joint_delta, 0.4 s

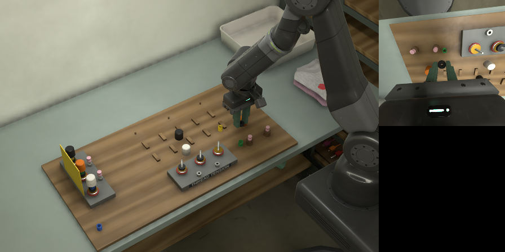R joints -27 37 108 -1 35 27, 434 116 874, 0 -1 -100, -1 100 -1, 20. Torso joints 465. Base. Camera -524 936 2091, 59 -39 -70, -55 -83 0

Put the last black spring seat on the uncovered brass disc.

R388490470506540607496 B500500500
